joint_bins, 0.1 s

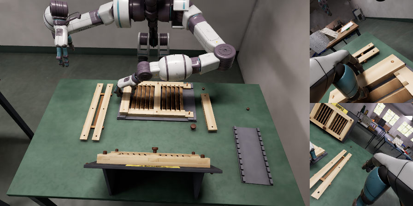R joints 32 70 37 134 77 -100 30, 501 -459 279, 0 0 -100, 100 0 0, 119, tips 21 -14 152, 30 130 154, 6 130 155. L joints 115 30 -94 112 89 -47 -10, 579 -138 51, -1 -4 -100, 0 100 -4, 44, tips 21 -26 153, 33 -90 155, 9 -91 155. Torso joints 377. Base. Camera 1493 80 1055, -64 -3 -76, -4 100 0

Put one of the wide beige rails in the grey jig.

128 128 128 128 128 128 128 255 128 128 128 128 128 128 128 128 128 128 128 128 128 128 128 128 63 128 137 130 128 123 129 129 124 129 128 128 128 128
